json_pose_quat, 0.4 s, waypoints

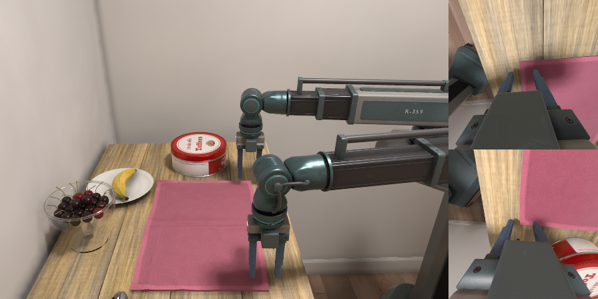R 375 -582 897, 0 0 -100, 69 -72 0, 42. L 663 -300 897, 1 0 -100, 69 -72 0, 42. Camera 1157 42 1499, -65 -61 -46, -68 73 0
{"right": {"position": [0.375, -0.582, 0.897], "rotation": [0.001, 0.928, 0.372, 0.001], "gripper": 0.042}, "left": {"position": [0.663, -0.300, 0.897], "rotation": [0.000, 0.928, 0.373, 0.004], "gripper": 0.042}}

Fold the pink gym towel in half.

{"right": {"position": [0.376, -0.582, 0.872]}, "left": {"position": [0.663, -0.300, 0.872]}}
